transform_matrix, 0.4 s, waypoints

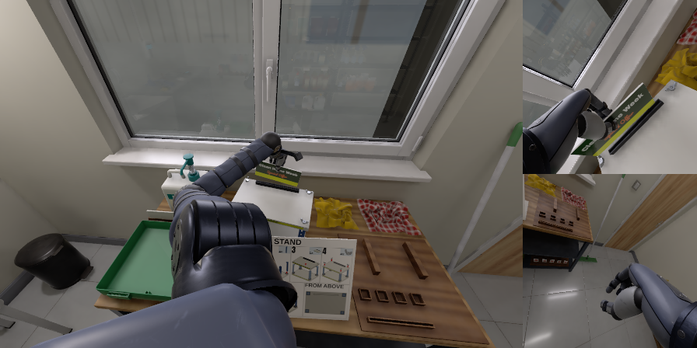R 421 -410 383, 0 0 -100, 87 50 0, 7, tips 15 31 125, 16 62 125, 6 44 75, -9 41 66, -21 39 59. L 357 703 307, -6 11 -99, -73 -69 -3, 0, tips 16 -41 125, 20 -55 127, 4 -53 124, -12 -49 122, -27 -50 109. Base. Head 72 39. Camera 77 82 830, 24 74 -63, 95 -31 0
right matrix: -0.500 0.866 -0.002 0.421 0.866 0.500 -0.004 -0.410 -0.003 -0.003 -1.000 0.383; gripper: 0.007; thumb: 0.015 0.031 0.125; index: 0.016 0.062 0.125; middle: 0.006 0.044 0.075; ring: -0.009 0.041 0.066; little: -0.021 0.039 0.059
left matrix: 0.683 -0.728 -0.061 0.357 -0.720 -0.685 0.109 0.703 -0.121 -0.031 -0.992 0.307; gripper: 0.000; thumb: 0.016 -0.041 0.125; index: 0.020 -0.055 0.127; middle: 0.004 -0.053 0.124; ring: -0.012 -0.049 0.122; little: -0.027 -0.050 0.109
base: 0.000 0.000 0.000
head: 1.257 0.681

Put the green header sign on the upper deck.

right matrix: -0.500 0.866 -0.002 0.421 0.866 0.500 -0.004 -0.410 -0.002 -0.003 -1.000 0.383; thumb: 0.015 0.031 0.124; ring: -0.009 0.041 0.065
left matrix: 0.679 -0.732 -0.055 0.356 -0.723 -0.679 0.125 0.703 -0.128 -0.045 -0.991 0.290; thumb: 0.014 -0.070 0.111; index: 0.019 -0.033 0.117; middle: 0.005 -0.048 0.122; ring: -0.011 -0.043 0.119
head: 1.255 0.681
